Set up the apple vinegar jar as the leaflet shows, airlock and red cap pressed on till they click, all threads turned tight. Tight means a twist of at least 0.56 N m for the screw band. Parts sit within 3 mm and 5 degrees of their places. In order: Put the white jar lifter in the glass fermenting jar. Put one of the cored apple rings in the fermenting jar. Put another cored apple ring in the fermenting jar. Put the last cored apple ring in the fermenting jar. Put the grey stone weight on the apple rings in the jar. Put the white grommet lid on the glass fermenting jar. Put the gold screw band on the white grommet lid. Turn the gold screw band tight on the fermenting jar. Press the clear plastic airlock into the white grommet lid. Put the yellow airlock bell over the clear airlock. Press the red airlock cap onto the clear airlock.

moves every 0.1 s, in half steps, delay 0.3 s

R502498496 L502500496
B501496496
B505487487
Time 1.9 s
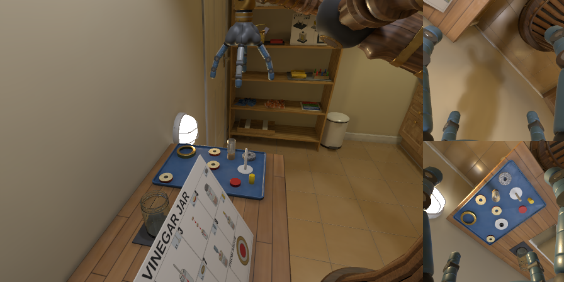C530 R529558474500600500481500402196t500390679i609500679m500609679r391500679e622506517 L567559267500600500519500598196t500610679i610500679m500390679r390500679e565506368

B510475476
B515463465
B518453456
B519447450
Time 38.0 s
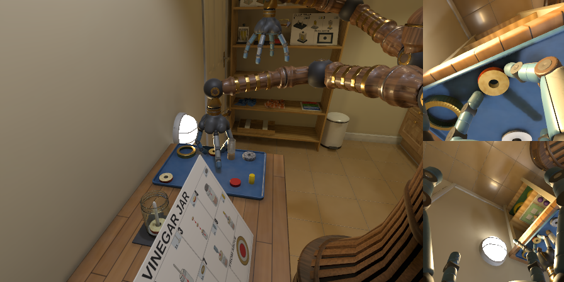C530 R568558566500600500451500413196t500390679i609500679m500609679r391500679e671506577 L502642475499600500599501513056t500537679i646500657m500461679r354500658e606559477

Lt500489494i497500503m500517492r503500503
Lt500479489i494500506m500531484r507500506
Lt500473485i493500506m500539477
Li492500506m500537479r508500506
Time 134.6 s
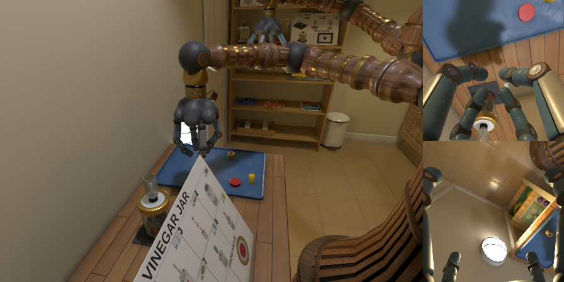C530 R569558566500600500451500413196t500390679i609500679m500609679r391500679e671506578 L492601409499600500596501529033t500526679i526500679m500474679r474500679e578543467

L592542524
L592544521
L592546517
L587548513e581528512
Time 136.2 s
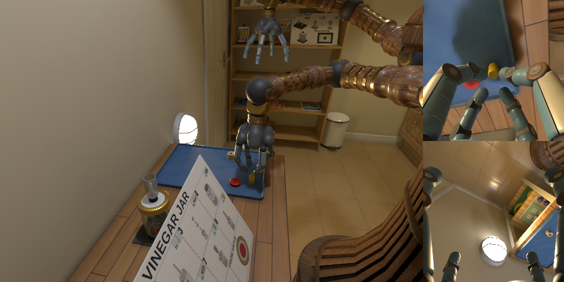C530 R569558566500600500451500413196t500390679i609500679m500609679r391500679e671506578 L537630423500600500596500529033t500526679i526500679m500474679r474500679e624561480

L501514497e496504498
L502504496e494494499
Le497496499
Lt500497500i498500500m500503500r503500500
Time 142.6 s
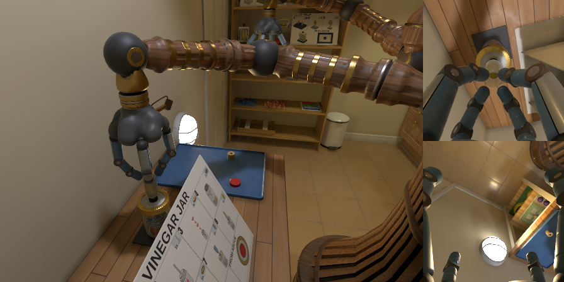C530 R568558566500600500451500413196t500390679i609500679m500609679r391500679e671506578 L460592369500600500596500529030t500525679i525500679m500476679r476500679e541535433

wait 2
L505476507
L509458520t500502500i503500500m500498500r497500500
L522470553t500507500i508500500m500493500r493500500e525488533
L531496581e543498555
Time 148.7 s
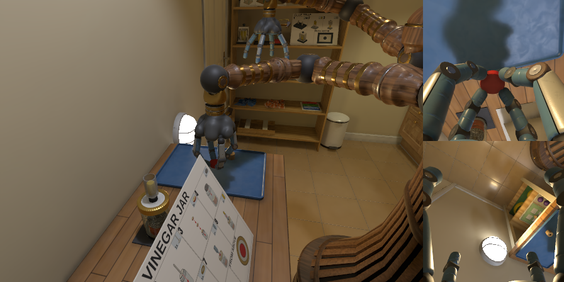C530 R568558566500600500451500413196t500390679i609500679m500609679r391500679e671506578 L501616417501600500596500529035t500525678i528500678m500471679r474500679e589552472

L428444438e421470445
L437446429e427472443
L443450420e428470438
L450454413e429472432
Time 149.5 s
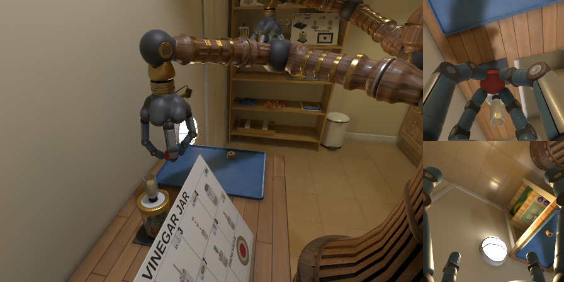C530 R568558566500600500451500413196t500390679i609500679m500609679r391500679e671506578 L470591392501600500596499529035t500525678i528500678m500471679r474500679e555536449

L484504441e468504457
L494506470
hold
L503498501
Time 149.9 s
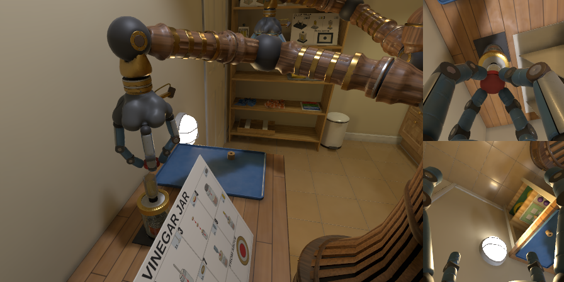C530 R568558566500600500451500413196t500390679i609500679m500609679r391500679e671506578 L462586372501600500596499529035t500525678i528500678m500471679r474500679e543532435

hold
L502502499t500478487i468499481m499533481r533501480
L502518499t500475485i464499478m499536478r536501477
L501532502m499537477r537501476
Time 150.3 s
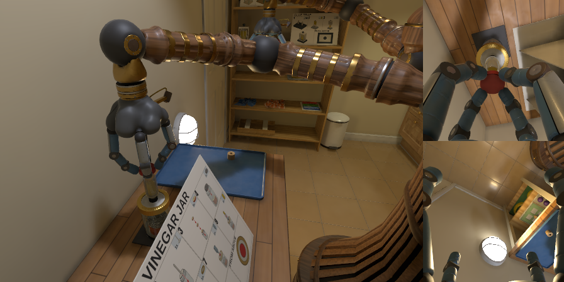C530 R568558566500600500451500413196t500390679i609500679m500609679r391500679e671506578 L461586368500600500596500529035t500525678i528500678m500471679r474500679e541532432

L501536502i464500477
L502534499
L503532498
L503528498
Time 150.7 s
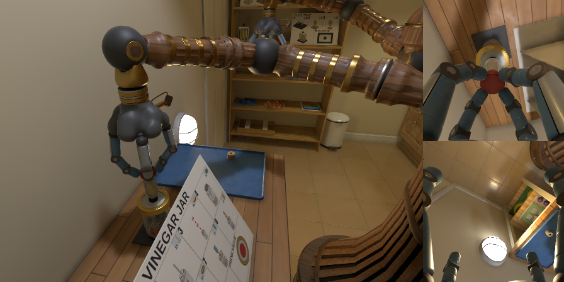C530 R569558566500600500451500413196t500390679i609500679m500609679r391500679e671506578 L461590369500600500596500529034t500525678i528500678m499471678r474500679e541535433

L501528497t500475485m501537477r537500476e500508500
Le500510500
hold
hold
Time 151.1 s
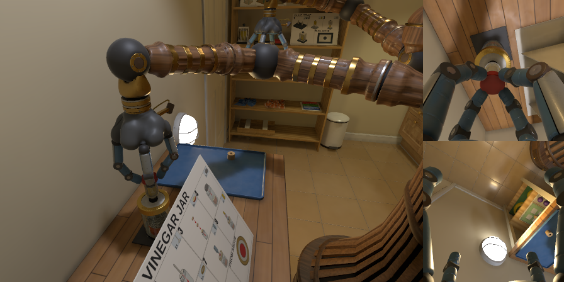C530 R569558566500600500451500413196t500390679i609500679m500609679r391500679e671506578 L461594369499600500596501529034t500525678i527500678m499471678r474500678e541538434

L501526497
hold
L501524497
L501518497
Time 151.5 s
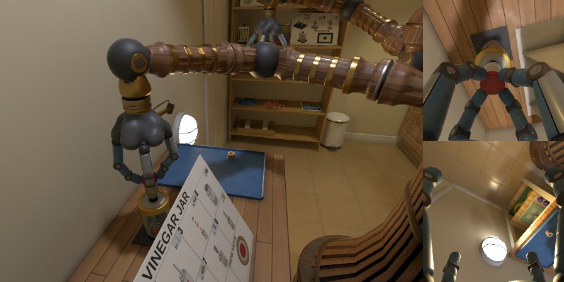C530 R569558566500600500451500413196t500390679i609500679m500609679r391500679e671506578 L461595369499600500596501529034t500525678i527500678m500471678r474500678e541537433

L501508497
L501500497
L502494499
L503494498
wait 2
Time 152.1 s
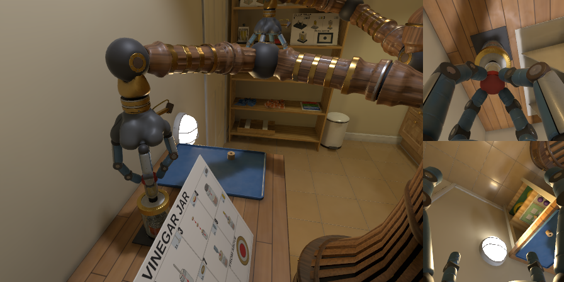C530 R568558566500600500451500413196t500390679i609500679m500609679r391500679e671506578 L461594369500600500596500530034t500525678i527500678m500471678r474500678e541537433

hold
hold
hold
L502498499
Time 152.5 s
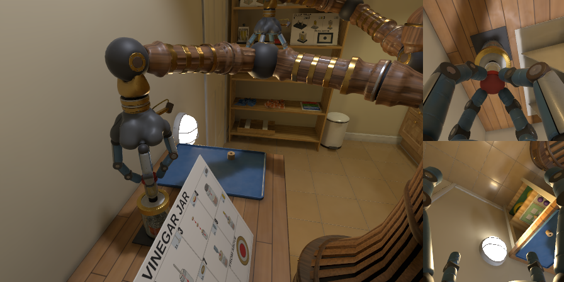C530 R568558566500600500451500413196t500390679i609500679m500609679r391500679e671506578 L461594369500600500596500529034t500525678i528500678m500471678r474499678e541537434

L502502499t500481489i471500484m500529484r529501483
Lt500493497i490500496m500511496r510500496
Lt500501500i501500500m500499500r499500500
Lt500501500m500499500
Lt500501499i501500499m500498499r499500499
Lt500502499i502500499m500498499r499500499
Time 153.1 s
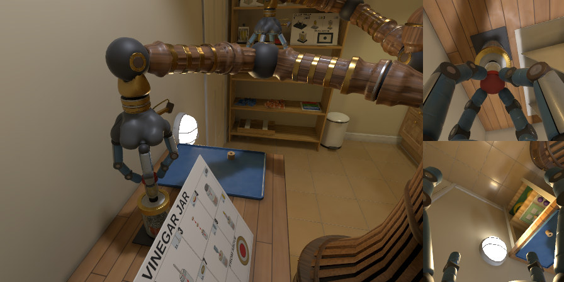C530 R569558566500600500451500413196t500390679i609500679m500609679r391500679e671506578 L461594369500600500596500529037t500526679i529500679m500470679r473499679e541537434

Lt500506500i505500500m500495500r494500500
Lt500511500i510500500m500492500r490500500
Lt500508501i507500501m500494501
Lm500497500r495501500
hold
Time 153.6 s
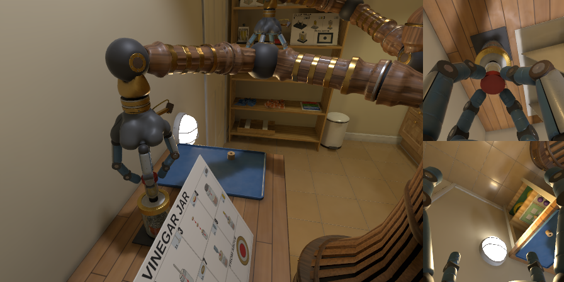C530 R568558566500600500451500413196t500390679i609500679m500609679r391500679e671506578 L461594369500600500596500529043t500530678i531500678m500467678r470499678e541537434

hold
L503480498i499500500
L507458495e499476496
L517438493e504462499
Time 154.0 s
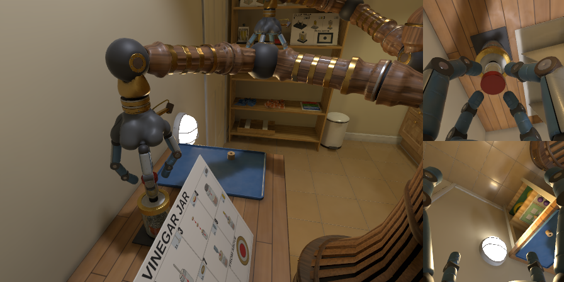C530 R569558566500600500451500413196t500390679i609500679m500609679r391500679e671506578 L461594369500600500596500529056t500538679i538500679m500462679r462500678e541537434

L527426494t500503500i503500500m500497500r497500500
L532420493t500509500i509500500m500491500r492500500e508456502
L532424493t500514500i514500500m500486500r486500500e516434501
L524440493t500514500i514500500m500486500r486500500e514442500
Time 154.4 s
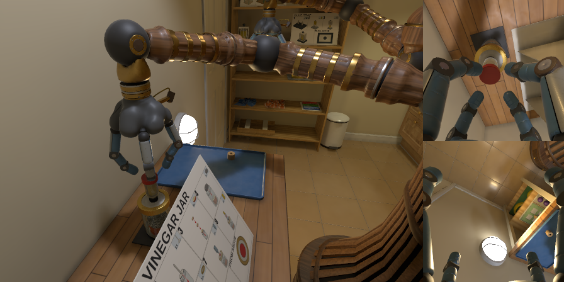C530 R568558566500600500451500413196t500390679i609500679m500609679r391500679e671506578 L463584368500600500596500529056t500538679i538500679m500462679r462500678e542532434

L517458493i510500500e505472497
L508480494e501492497
hold
L501500497
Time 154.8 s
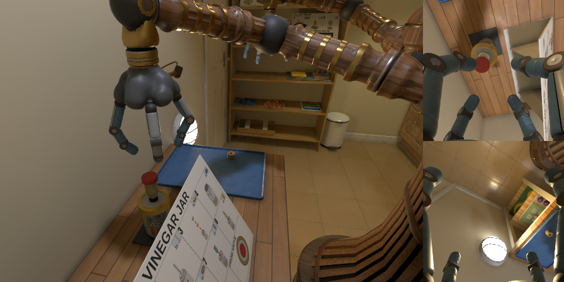C530 R569558566500600500451500413196t500390679i609500679m500609679r391500679e671506578 L469570367499600500596500529085t500553679i551500679m500448679r448500679e545520435

hold
hold
hold
hold
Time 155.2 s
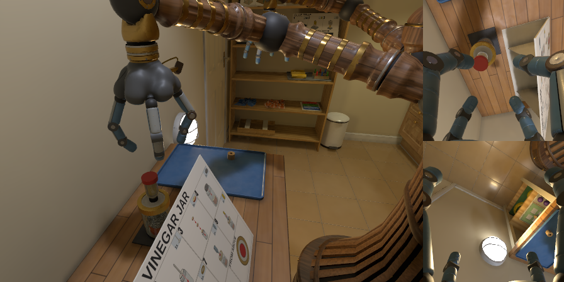C530 R568558566500600500451500413196t500390679i609500679m500609679r391500679e671506578 L469568367500600500596500529090t500555679i555500679m500446679r446500679e546518435

hold
hold
hold
hold
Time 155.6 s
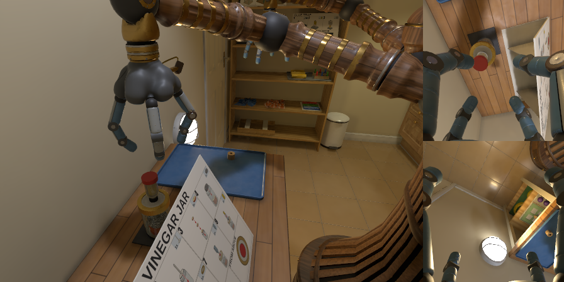C530 R569558566500600500451500413196t500390679i609500679m500609679r391500679e671506578 L469568367500600500596500529090t500555679i555500679m500446679r445500679e546518434

hold
hold
hold
hold
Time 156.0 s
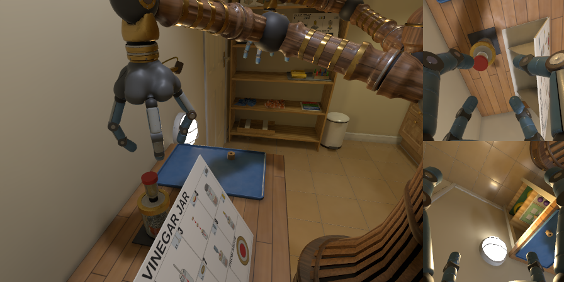C530 R568558566500600500451500413196t500390679i609500679m500609679r391500679e671506578 L469568367500600500596500529090t500555679i555500679m500446679r445500679e546518434

done
